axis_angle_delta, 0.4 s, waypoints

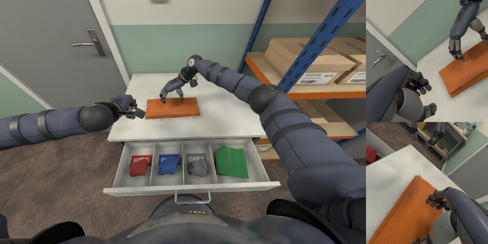R 625 4 857, 0 3 -100, 1 100 3, 80, tips 15 -1 125, 21 94 125, 4 94 126, -12 95 122, -28 96 107. L 507 177 915, 31 -1 -95, -95 2 -31, 27, tips 15 -26 124, 21 -67 125, 4 -68 125, -12 -68 122, -28 -69 109. Base. Head -5 52. Camera 125 -6 1310, 61 -5 -79, -9 -100 0

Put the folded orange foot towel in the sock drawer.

right position: 0.1 0.3 -0.8; rotation: -0.20 0.01 0.98 2.3; thumb: 0.0 0.1 0.0; index: 0.0 0.0 0.0; middle: 0.0 0.0 0.0; ring: 0.0 0.1 0.0; little: 0.0 0.0 0.0
left position: 0.0 0.0 0.0; rotation: -0.01 -0.99 -0.16 0.2; gripper: 2.7; thumb: 0.0 0.0 0.0; index: 0.0 0.0 0.0; middle: 0.1 0.0 0.0; ring: 0.0 0.1 0.0
base: 0.0 0.0 0.0
head: 0.1 0.0
